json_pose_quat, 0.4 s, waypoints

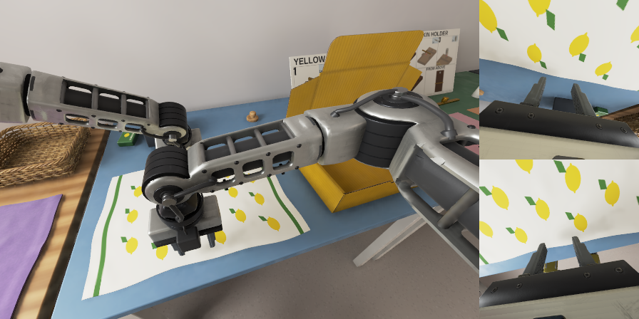R 285 101 40, 0 -1 -100, 32 -95 1, 50. L 548 193 44, 46 16 -87, -32 95 0, 50. Base. Head 3 43. Camera 123 5 433, 73 4 -68, 5 -100 0
{"right": {"position": [0.285, 0.101, 0.040], "rotation": [0.005, 0.987, 0.160, -0.002], "gripper": 0.050}, "left": {"position": [0.548, 0.193, 0.044], "rotation": [0.247, -0.157, 0.955, 0.042], "gripper": 0.050}, "base": [0.000, 0.000, 0.000], "head": [0.050, 0.750]}

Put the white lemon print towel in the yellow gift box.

{"right": {"position": [0.284, 0.100, 0.013], "rotation": [0.003, 0.987, 0.161, -0.002]}, "left": {"position": [0.550, 0.193, 0.018], "rotation": [0.248, -0.156, 0.955, 0.041]}, "head": [0.048, 0.750]}
